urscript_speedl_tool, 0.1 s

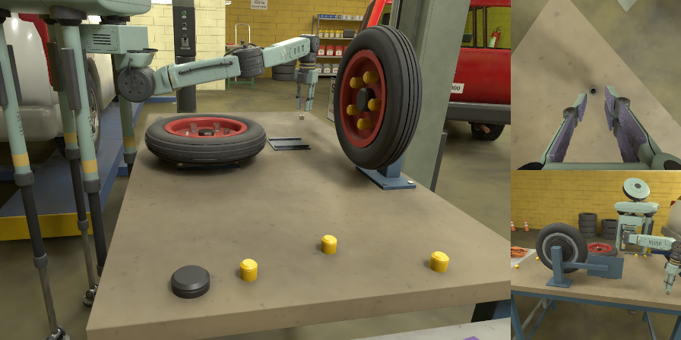R 210 296 1551, 0 100 0, 83 0 -55, 30. Base. Camera 357, 1 35 93, 100 -3 0

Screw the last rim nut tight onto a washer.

speedl(in_tool([0.014, -0.008, 0.024, -0.04, 0.00, -0.21]), a=5)
rq_move(191)
set_base([0.000, 0.000, 0.00])
